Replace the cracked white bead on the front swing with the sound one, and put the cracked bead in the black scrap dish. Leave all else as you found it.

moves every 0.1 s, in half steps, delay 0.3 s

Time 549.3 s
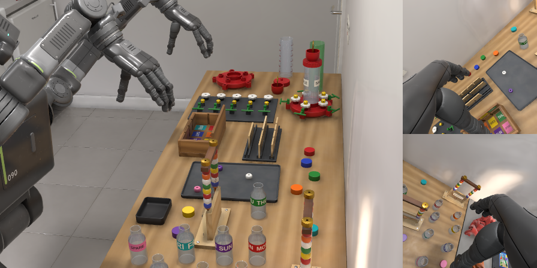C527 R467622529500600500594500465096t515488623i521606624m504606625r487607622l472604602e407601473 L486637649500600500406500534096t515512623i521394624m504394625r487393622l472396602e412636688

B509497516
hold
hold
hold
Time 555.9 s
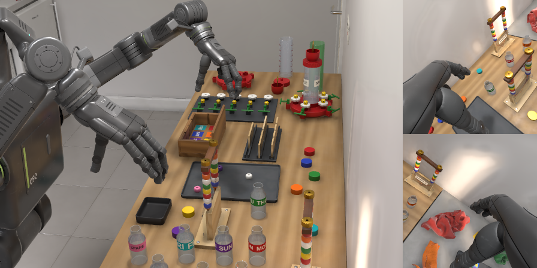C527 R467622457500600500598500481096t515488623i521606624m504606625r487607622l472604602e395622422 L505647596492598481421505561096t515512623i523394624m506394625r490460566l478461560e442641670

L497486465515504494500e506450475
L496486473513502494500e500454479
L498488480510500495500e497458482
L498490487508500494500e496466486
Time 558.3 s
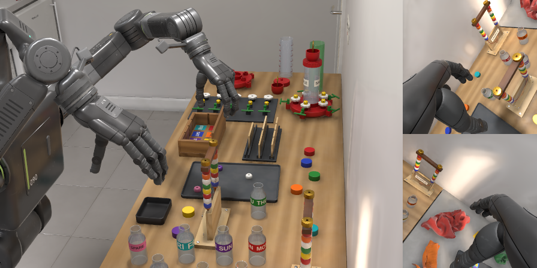C527 R466622457500600500598500481096t515488623i521606624m504606625r487607622l472604602e395622422 L504652577500600500425500566076t515500624i524411626m506407625r490460566l478461560e447621659

L497498501t500490500i500506500m500512500
Lt500491500i500506500m500505500
Lt500498500m500505500
Lt500497500
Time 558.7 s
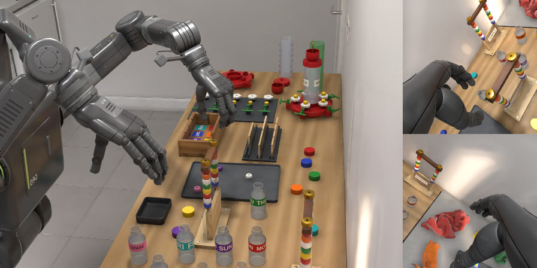C527 R466622456500600500598500481096t515488623i521606624m504606625r487607622l472604602e395622422 L503657575501600500425501566049t515486624i524423626m506421625r490460566l478461560e447622659

Lt500497499i500503499m500503499
L498500499500510500500t500499500i500501500m500501500
L497502497500524500500t500499500
L497506497500544500500i500499500
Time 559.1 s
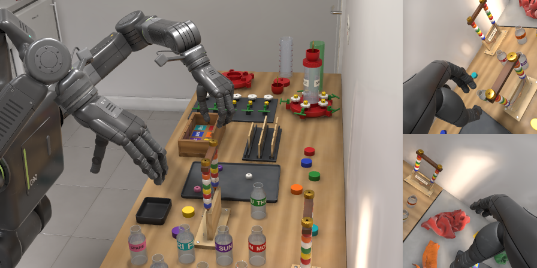C527 R467622457500600500598500481096t515488623i521606624m504606625r487607622l472604602e395622422 L504657575501600500425501566032t515477624i524431626m506430625r490460566l478461560e448622659

L496510494500562500500
L497512491500576500500
L495514488500584500500
L495514488500586500500e540522462
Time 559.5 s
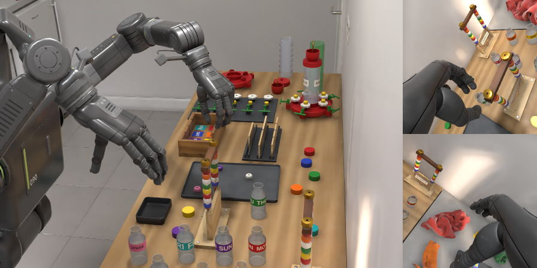C527 R466622456500600500598500481096t515488623i521606624m504606625r487607622l472604602e395622422 L503657574500600500437500577029t515475624i524432626m506431625r490460566l478461560e449624659

L495514490500586500500e540516456
L497512491500580500500
L496510492500574500500
L496512494500558500500
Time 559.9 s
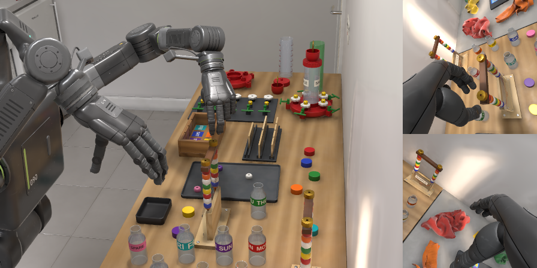C527 R466622457500600500598500480096t515488623i521606624m504606625r487607622l472604602e395622422 L503660572500600500480500598029t515475624i524431625m506431625r490460566l478461560e456630654

L497514497501536498500
L496518499501516498500
L497522501
L497520501
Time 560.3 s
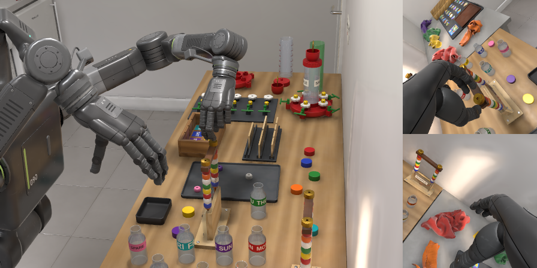C527 R467622456500600500598500481096t515488623i521606624m504606625r487607622l472604602e395622422 L502663570500600500538500593029t515475624i524431625m506431625r490460566l478461560e463633645

hold
L499502502500500500500
hold
L497498501
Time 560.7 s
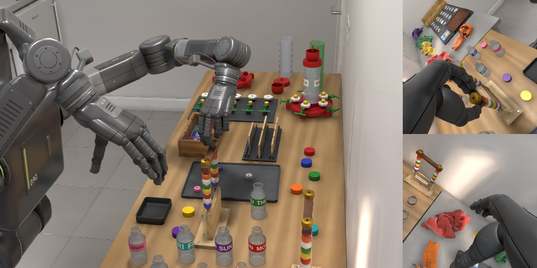C527 R466622456500600500598500481096t515488623i521606624m504606625r487607622l472604602e395622422 L502667569500600500544500590029t515475624i524431625m506431625r490460566l478461560e464636644

Lt500498500i500502500m500503500
Lt500495500i500504500m500505500
Li500504500m500505500
Lt500496500i500504500m500505500
Lt500496500i500504500m500505500
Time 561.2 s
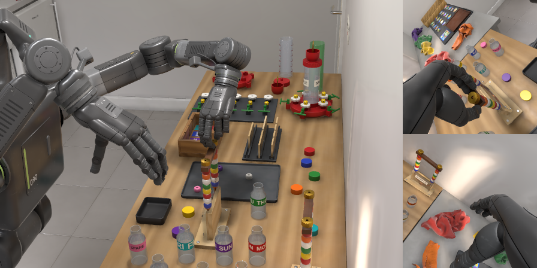C527 R466622456500600500598500480096t515488623i521606624m504606625r487607622l472604602e395622422 L502668570500600500544500590029t515475624i524431625m506431625r490460566l478461560e464636644

Lt500496500i500504500m500505500
Lt500501500i500505500m500501500
Li500505500m500500499
Lt500494498i499501499m500504498
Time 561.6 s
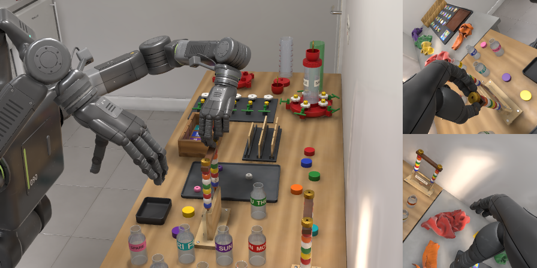C527 R466622456500600500598500481096t515488623i521606624m504606625r487607622l472604602e395622422 L502668570500600500544500590018t515470624i524437625m506438626r490460566l478461560e464636644

Lt501484496i499504498m500508497r500500498l500500498
L497498501500492500500t502478493i498507497m500510496r500500497l501500497e496492505
L497498501500456500500t502481494e478490535
L497498501500416500500r500500497l501499497
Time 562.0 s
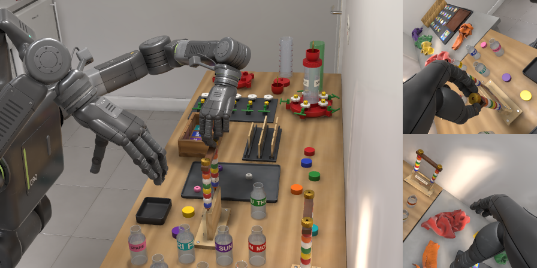C527 R466622456500600500598500481096t515488623i521606624m504606625r487607622l472604602e395622422 L502668569500600500544500590017t515472625i524440626m506439625r490460566l478461560e464636644

L497498503500396500500m499510496r500500497e450476564
L495496503498394499500t502478493i499510497m499512495l500500498
L496496501498400499500t503476491i498511496m499513494r500500497l500500498e455456536
L496496499498404499500t503475491i498512496l500500498
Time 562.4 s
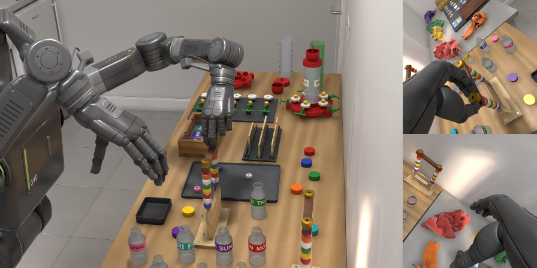C527 R467622456500600500598500481096t515488623i521606624m504606625r487607622l472604602e395622422 L502668569500600500526500597014t515468624i524440625m507440625r490460563l479461557e460634650

L498498499500406500500m499514494r500499497l500499498
L498498499500406500500l500499498
L498498499500404500500e498444468
L498498499500400500500t503475490i498511496m500513494r499499499l500499499
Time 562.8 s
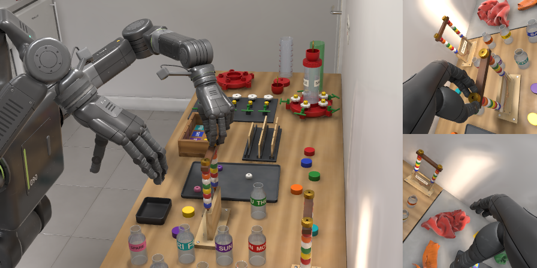C527 R466622457500600500598500481096t515488623i521606624m504606625r487607622l472604602e395622422 L502668570500600500455500589013t515468624i524440625m506440625r490460559l479460554e451626658

L498498499500396500500
L499498497500390500500e520438412
L499498497500388500500r500499499l500500499
L498498499502386501500e522450387
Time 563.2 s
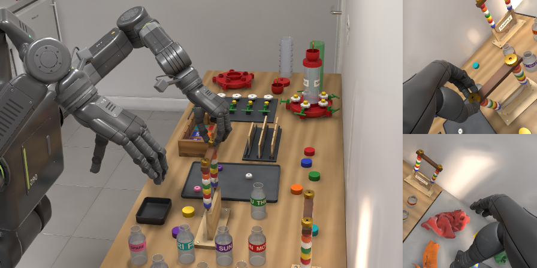C527 R466622457500600500598500481096t515488623i521606624m504606625r487607622l472604602e395622422 L502668570500600500406500535013t515468624i524440625m506441625r490459557l478459552e450616652

L498498499502386501500
L498498499502386501500e518472388
L497498501499388502500e515484396
L497498501499388502500
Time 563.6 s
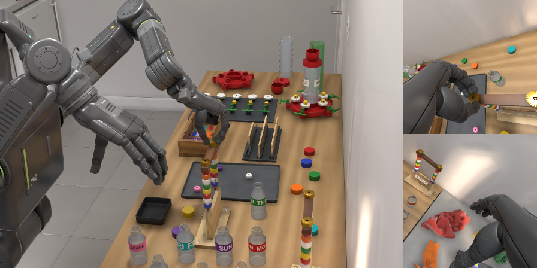C527 R466622456500600500598500480096t515488623i521606624m504606625r487607622l472604602e395622422 L502668569500600499408500460013t516468624i524440625m506440625r490458556l478458551e454605634

L499498502500386500500
L499498502500388500500e522522433
L499498502500396500500
L497498501500432500500
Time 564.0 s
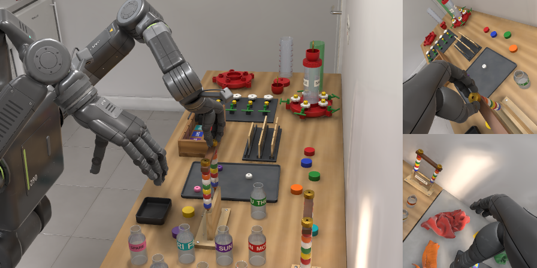C527 R466622456500600500598500481096t515488623i521606624m504606625r487607622l472604602e395622422 L502668569500600500455500411013t516468624i524440625m506440625r490458556l478458551e458602614

hold
hold
hold
hold
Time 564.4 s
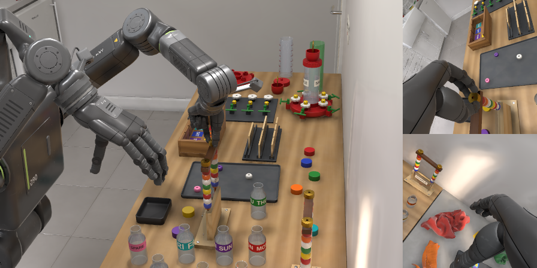C527 R467622456500600500598500481096t515488623i521606624m504606625r487607622l472604602e395622422 L502668569500600500528500404013t516468624i524440625m506440626r490458556l478458551e462606603

hold
L501500504
hold
hold
hold
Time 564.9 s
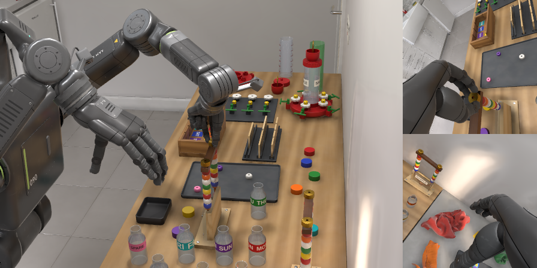C527 R466622456500600500598500481096t515488623i521606624m504606625r487607622l472604602e395622422 L502668569500600500532500405013t516468624i524440625m506440625r490458556l478458551e462606603

Lt501481494i498509497m500510495
Lt500494498i499503499m500504498
Lt500501500i500499500m500499500
Lt500501500i500499500
Lt500501500i500498500m500498500
Lt500502500i500498500m500498500
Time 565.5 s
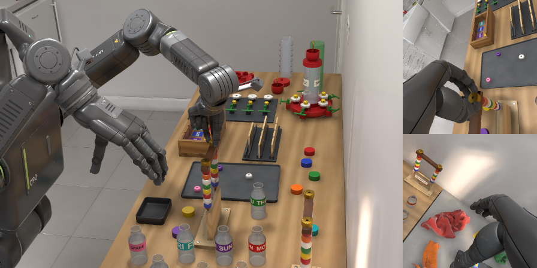C527 R466622456500600500598500481096t515488623i521606624m504606625r487607622l472604602e395622422 L502668569500600500532500405014t516469624i524440625m507440625r490458556l478458551e462606603

Lt500505500i500494500m500493500r500501502l500501501
Lt500506500i500494500m500493500r500503503
Lt500503500r500502506l500501504
Ll501501503
L497496501500506500500r500500503l501501506
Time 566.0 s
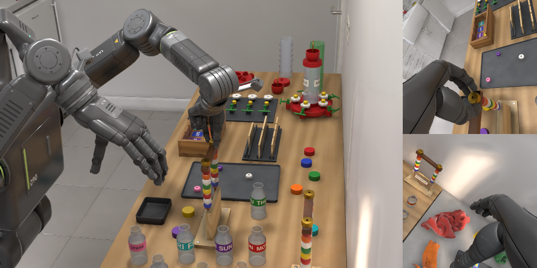C527 R466622456500600500598500481096t515488623i521606624m504606625r487607622l472604602e395622422 L502668569500600500532500405024t516473625i524434625m506434626r490458557l478459551e462607603

L497498501500546500500r500500502
L497498503498588499500r500500502l501501504e482474536
L496498505500614500500r500500502l500500502
L497496503500618500500r500500502
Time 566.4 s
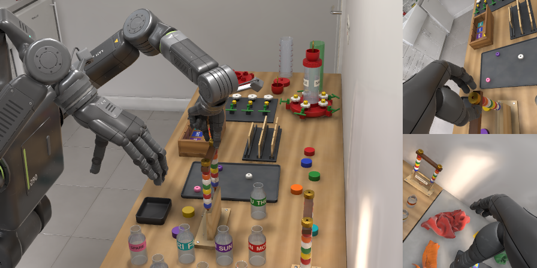C527 R466622456500600500598500481096t515488623i521606624m504606625r487607622l472604602e395622422 L502668569500600500531500405029t515475625i524431625m506431626r490460562l478460555e462606604

L497498503500618500500r500500502e477488583
L499498504500618500500
L497498503500618500500
L497498503499620502500e477530615
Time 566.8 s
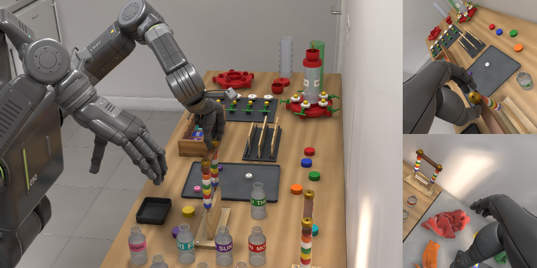C527 R466622456500600500598500481096t515488623i521606624m504606625r487607622l472604602e395622422 L502668569500600500462500408029t515475625i524431625m506431626r490460565l478461559e458602614

L497498503499620502500
L499498504498616499500
L499500504498608499500e479562590
L501500504500602500500
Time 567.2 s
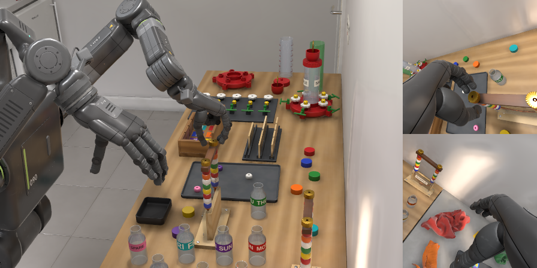C527 R466622456500600500598500481096t515488623i521606624m504606625r487607622l472604602e395622422 L502668569499600501403499477029t515475625i524431625m506431626r490460566l478461559e454604635

L501498503500598500500
L501498503499596502500
L501500503497596501500
L499500502498594499500
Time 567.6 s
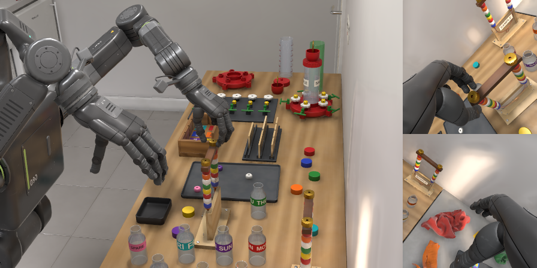C527 R466622457500600500598500480096t515488623i521606624m504606625r487607622l472604602e395622422 L501668569500600501414500550029t515475625i524431625m506431626r490460566l478461559e449616653

L499500502500594500500
L499498502500602500500
L499498502500610500500e549526447
L500498500500616500500
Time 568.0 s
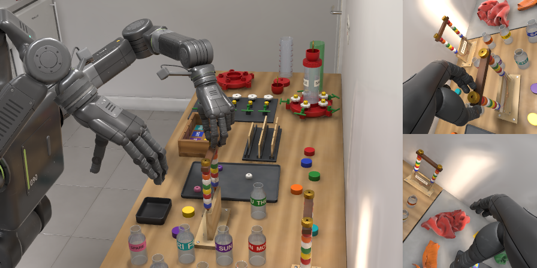C527 R466622457500600500598500481096t515488623i521606624m504606625r487607622l472604602e395622422 L502668570500600500463500593029t515475625i524431625m506431626r490460566l478461559e452627657

L499498497500620500500e558510405
L498500499500620500500
L498498499500620500500e544500390
L497498501500592500500
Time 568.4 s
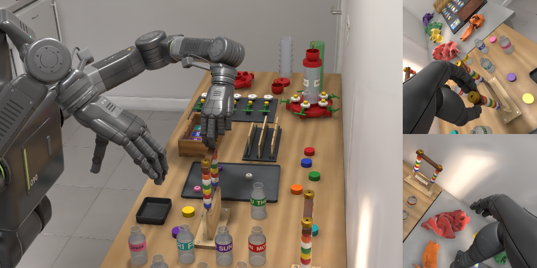C527 R467622457500600500598500480096t515488623i521606624m504606625r487607622l472604602e395622422 L502668570500600500538500592029t515475625i524431625m506431626r490460566l478461559e461633648

L498498499503548499500
L499498504503512499500
hold
hold
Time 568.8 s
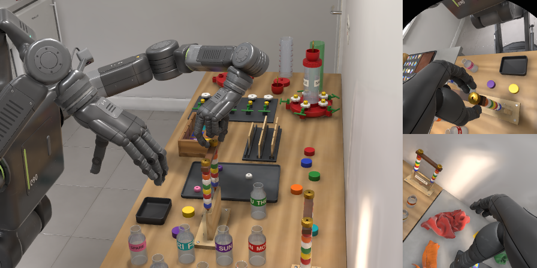C527 R467622456500600500598500480096t515488623i521606624m504606625r487607622l472604602e395622422 L502668569499600499589501545029t515475625i524431625m506431626r490460566l478461559e471634628

hold
Lt500499500i500501500m500501500
Lt500495500i500505500m500506500
hold
L499500502t499495500i500505500m500506500
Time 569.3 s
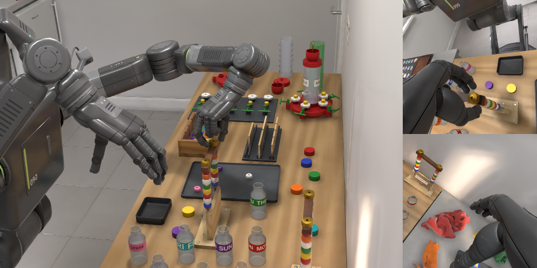C527 R466622456500600500598500481096t515488623i521606624m504606625r487607622l472604602e395622422 L502668570500600500590501543029t515475625i524431625m506431626r490460566l478461559e471634626

Lt499495500i500505500m500506500
Li500505500m500506500
L497498501t500500499i499506500m500501499
Lt501494498i499502499m500503498
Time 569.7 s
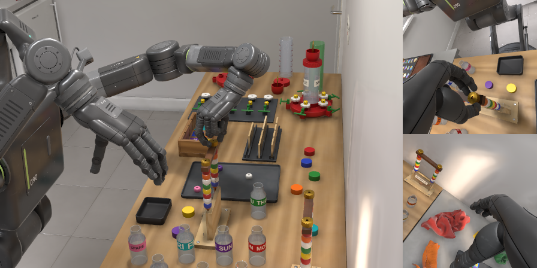C527 R466622456500600500598500480096t515488623i521606624m504606625r487607622l472604602e395622422 L502668569500600500590500543020t516471625i524436625m506436626r490460566l478461559e471634626

Lt501487496i499504498m500506497r500499498l501500498
Lt501482495i499505497m499508497r500500497
Lt501487496i499505498m499507497r500500497l501500497
L497498501501470498500t501488497r500500497
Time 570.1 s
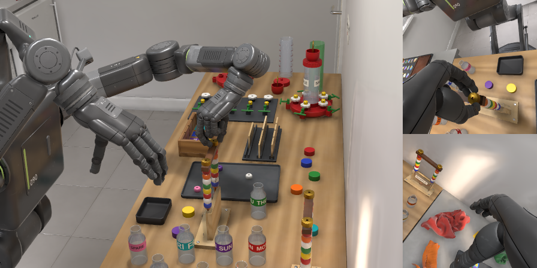C527 R466622456500600500598500481096t515488623i521606624m504606625r487607622l472604602e395622422 L502668569500600500590500543016t515470624i524440626m506439625r490460566l478461559e471634626

L497498503501426498500r500500497l501500498e478496568
L498498506501394498500t501487496i499506498r500500497l500500498
L498498506498382499500t502485496i499507498m500508497r500500497l500500498
L497498503498382499500t502484495l500500498e443490597
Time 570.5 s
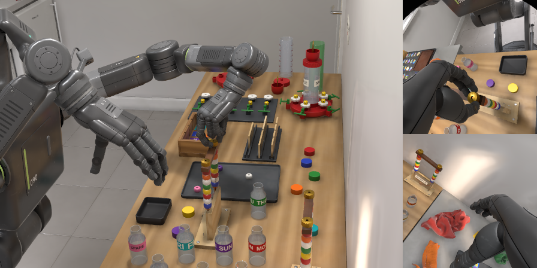C527 R467622456500600500598500481096t515488623i521606624m504606625r487607622l472604602e395622422 L502668569500600501583499555014t515468624i524439625m506439625r490460562l479461556e471634628

L497496501498382499500t502483495i498508498m500509497r500499497l500499498
L496496501498384499500l500499498e441462565
L496496499498394499500m500509496
L496496501499402497500e458450524
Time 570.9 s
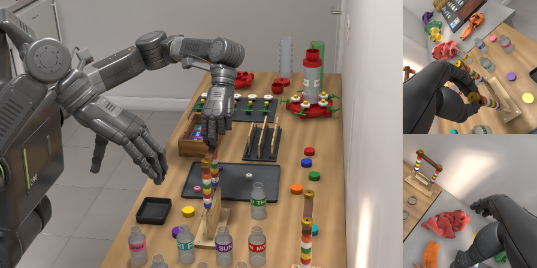C527 R466622457500600500598500481096t515488623i521606624m504606625r487607622l472604602e395622422 L502668570500600501518499598014t515468624i524440625m506439625r490460559l479460554e462633647

L498498499499408497500i499508497r499499499l500499499
L498496499498408499500
L496498499500406500500e490444474
L498496499500404500500r500498499
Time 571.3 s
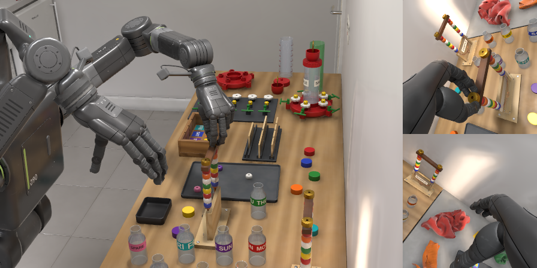C527 R466622457500600500598500481096t515488623i521606624m504606625r487607622l472604602e395622422 L502668570500600501454499589014t515468624i524440626m506439626r490459557l479460552e451625657

L498496499500398500500e505434439
L498496499500390500500
L498498499500386500500e517434396
L498498499500382500500
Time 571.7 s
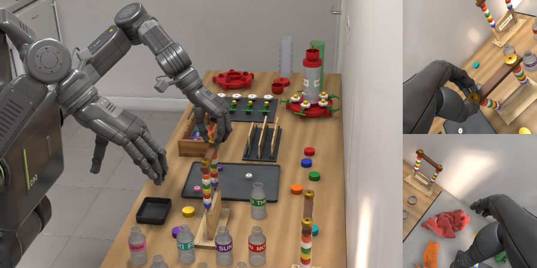C527 R466622457500600500598500480096t515488623i521606624m504606625r487607622l472604602e395622422 L502668570500600500406500535014t515468624i524440625m507439625r490457556l478458551e449614653

L498496499500380500500
L500498500500380500500e523476383
L500498500500378500500
L497498501500380500500
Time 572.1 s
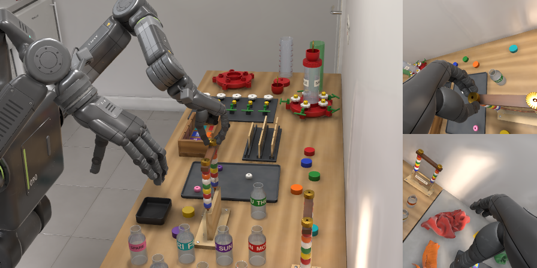C527 R466622456500600500598500481096t515488623i521606624m504606625r487607622l472604602e395622422 L502668569500600500406499467014t515468624i524440625m507439625r490457556l478459551e452602634

L497498501500380500500e523518415
L499498504500382500500
L499498502500392500500
L499498502500434500500
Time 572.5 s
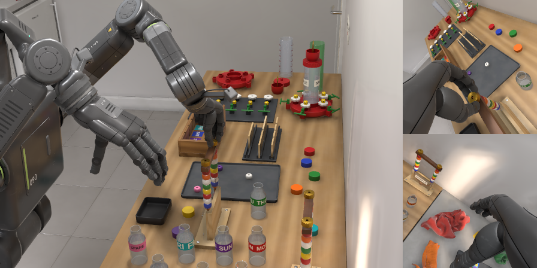C527 R466622456500600500598500480096t515488623i521606624m504606625r487607622l472604602e395622422 L502668569500600500472500404014t515468624i524440625m507439625r490457556l478459551e457600613

hold
L497498503500496500500
hold
Li498507498m499508497
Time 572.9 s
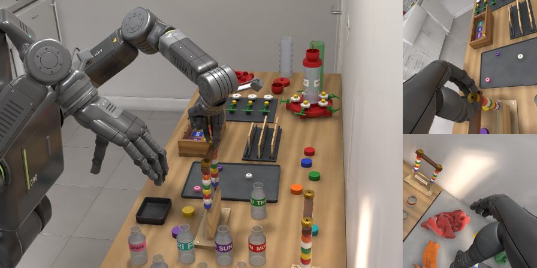C527 R467622456500600500598500480096t515488623i521606624m504606625r487607622l472604602e395622422 L502668569500600500531500405014t515468624i524440625m507439625r490457556l478459551e461605603

Lt501492498i499503499m500504499
Lt500501500i501500500m501500500
Li500499500m500499500
Lt500501500i500499500m500498500
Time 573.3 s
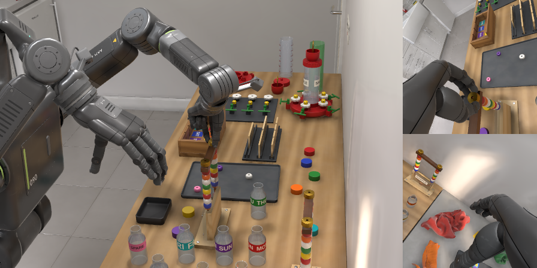C527 R466622456500600500598500481096t515488623i521606624m504606625r487607622l472604602e395622422 L502668569500600500533500406014t515468624i524440625m506439626r490457556l478459551e461605602

Lt500502500i500498500m500498500
Lt500503500i500497500m500497500
Lt500506500i500494500m500494500r500501502l501502502
Lt500504500r500502506l501502506
Lr500502504
Lr500503504l500501503
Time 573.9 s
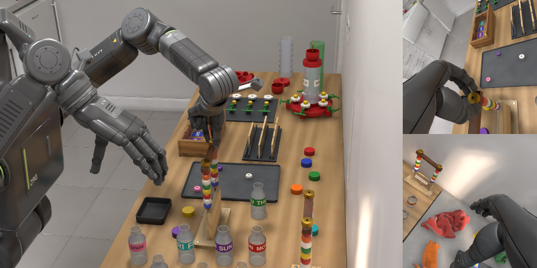C527 R466622456500600500598500481096t515488623i521606624m504606625r487607622l472604602e395622422 L502668569500600500533500405022t515472625i524436626m507435626r490457556l478459551e461605602

Li499499500r500502503l500500502
Lr500501503l500500502
L497498503500530500500r500500502e491488508
L497498503500574500500r500500502l500500502
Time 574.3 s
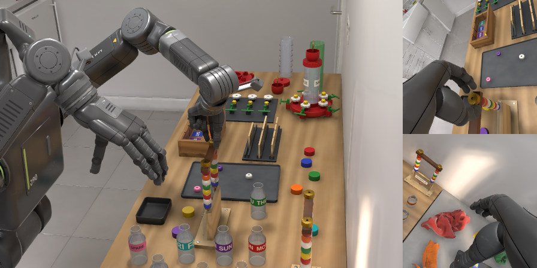C527 R466622456500600500598500481096t515488623i521606624m504606625r487607622l472604602e395622422 L502668569500600500533500405029t515475625i524432626m507431626r490460561l479461556e461605602

L497496503498606499500e476468549
L497496503499618502500r500499501
L497498503500618500500r500499501
L499500504500618500500e479496592
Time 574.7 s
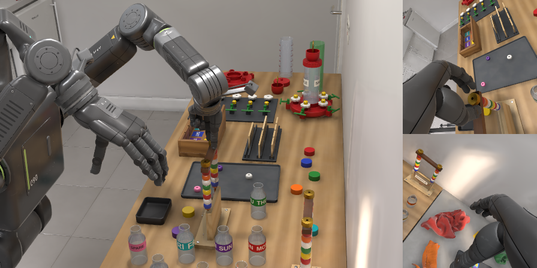C527 R467622456500600500598500481096t515488623i521606624m504606625r487607622l472604602e395622422 L502668569500600500511500401030t515476625i523431626m507431626r490461564l478461559e460603605

L499498504500618500500
L497498503500616500500e477520608
L497498503500618500500
L497498503500620500500e478554613
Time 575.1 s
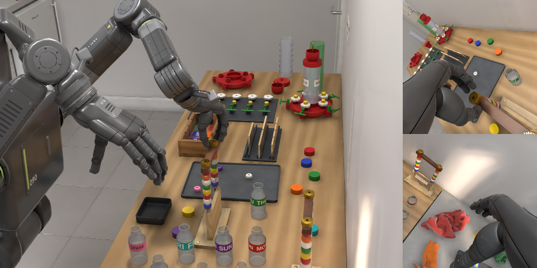C527 R466622456500600500598500481096t515488623i521606624m504606625r487607622l472604602e395622422 L502668569500600500426500433030t515476625i523431626m507431626r490460566l478461560e455600621

L499500504499614502500
L499500504497604501500
L501498503497600501500e490558562
L501498503498594499500e501560542
